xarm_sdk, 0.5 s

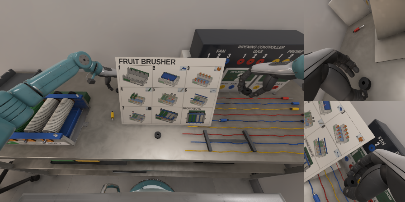R 437 -349 1048, 0 -1 -100, 91 41 0, 22, tips 15 27 124, 24 63 125, 6 64 125. L 617 199 894, 0 0 -100, -58 81 0, 42, tips 15 -18 124, 24 -75 125, 6 -75 125. Base. Head 0 52. Camera 143 0 1358, 62 0 -78, 0 -100 0
right.set_servo_cartesian([437.2, -349.2, 1048.1, 179.9, 0.5, 114.4])
right.set_gripper_position(191)
right.move_thumb(15.3, 27.0, 124.0)
right.move_index(24.5, 63.1, 125.4)
right.move_middle(6.4, 64.1, 124.7)
left.set_servo_cartesian([616.6, 198.8, 894.1, -179.7, 0.1, -144.6])
left.set_gripper_position(370)
left.move_thumb(15.2, -18.3, 124.2)
left.move_index(23.8, -75.2, 125.1)
left.move_middle(6.3, -74.8, 125.0)
base.move(0.0, 0.0, 0.0)
head.move(-0.1, 51.6)

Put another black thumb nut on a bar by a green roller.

right.set_servo_cartesian([405.2, -338.9, 1033.3, 179.8, 0.1, 118.6])
right.set_gripper_position(63)
right.move_thumb(17.1, 43.7, 119.2)
right.move_index(22.7, 54.0, 122.6)
right.move_middle(6.2, 57.3, 121.8)
left.set_servo_cartesian([616.4, 198.5, 894.2, -179.7, 0.1, -144.4])
left.set_gripper_position(372)
left.move_thumb(15.2, -18.6, 124.3)
left.move_index(23.8, -75.6, 125.2)
left.move_middle(6.8, -75.2, 125.1)
base.move(0.0, 0.2, 0.0)
